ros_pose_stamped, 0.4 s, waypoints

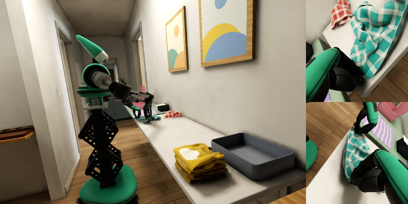R 387 -120 67, 0 -1 -100, -1 100 -1, 0, tips 15 41 125, 21 52 126, 5 49 126, -13 47 121, -28 49 109. L 341 108 15, 1 -1 -100, -96 30 -1, 0, tips 15 -38 125, 21 -51 126, 3 -48 125, -13 -47 122, -28 -49 109. Base. Camera 97 -1393 408, 27 95 -16, 95 -29 -9
right_pose: {position: {x: 0.3872, y: -0.1197, z: 0.0674}, orientation: {x: -0.005, y: 1.000, z: -0.004, w: 0.002}}
right_gripper: {position: 0.0000}
right_thumb: {thumb_x: 0.0154, thumb_y: 0.0408, thumb_z: 0.1250}
right_index: {index_x: 0.0212, index_y: 0.0518, index_z: 0.1257}
right_middle: {middle_x: 0.0049, middle_y: 0.0494, middle_z: 0.1255}
right_ring: {ring_x: -0.0125, ring_y: 0.0468, ring_z: 0.1214}
right_little: {little_x: -0.0277, little_y: 0.0488, little_z: 0.1091}
left_pose: {position: {x: 0.3413, y: 0.1076, z: 0.0152}, orientation: {x: -0.593, y: 0.805, z: -0.006, w: 0.002}}
left_gripper: {position: 0.0000}
left_thumb: {thumb_x: 0.0154, thumb_y: -0.0384, thumb_z: 0.1250}
left_index: {index_x: 0.0213, index_y: -0.0512, index_z: 0.1259}
left_middle: {middle_x: 0.0027, middle_y: -0.0484, middle_z: 0.1251}
left_ring: {ring_x: -0.0127, ring_y: -0.0466, ring_z: 0.1217}
left_little: {little_x: -0.0280, little_y: -0.0490, little_z: 0.1095}
base: {forward: 0.0000, left: 0.0000, turn_left: 0.000}

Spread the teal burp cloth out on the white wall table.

right_pose: {position: {x: 0.3899, y: -0.1242, z: 0.0726}, orientation: {x: 0.027, y: 1.000, z: -0.004, w: 0.002}}
right_thumb: {thumb_x: 0.0201, thumb_y: 0.0810, thumb_z: 0.1023}
right_index: {index_x: 0.0191, index_y: 0.0300, index_z: 0.1146}
right_middle: {middle_x: 0.0049, middle_y: 0.0383, middle_z: 0.1193}
right_ring: {ring_x: -0.0125, ring_y: 0.0476, ring_z: 0.1214}
right_little: {little_x: -0.0276, little_y: 0.0488, little_z: 0.1091}
left_pose: {position: {x: 0.3513, y: 0.1069, z: 0.0334}, orientation: {x: -0.593, y: 0.805, z: -0.005, w: 0.001}}
left_thumb: {thumb_x: 0.0204, thumb_y: -0.0797, thumb_z: 0.1021}
left_index: {index_x: 0.0183, index_y: -0.0257, index_z: 0.1128}
left_middle: {middle_x: 0.0050, middle_y: -0.0390, middle_z: 0.1197}
left_ring: {ring_x: -0.0127, ring_y: -0.0465, ring_z: 0.1217}
left_little: {little_x: -0.0277, little_y: -0.0496, little_z: 0.1094}
